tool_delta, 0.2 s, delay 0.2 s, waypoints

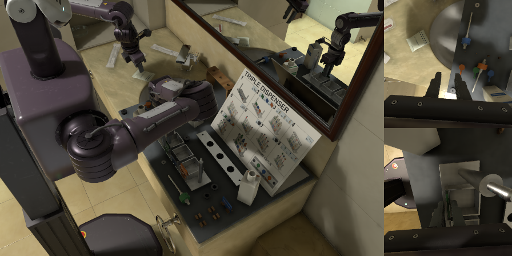R -93 1012 861, 0 100 0, 87 0 50, 14. L -218 854 1143, 11 95 28, 58 17 -79, 27. Base. Camera 1080, 1 73 68, 100 -1 0

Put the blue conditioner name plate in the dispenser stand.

R488503472500500502510 L500500500 B500500500
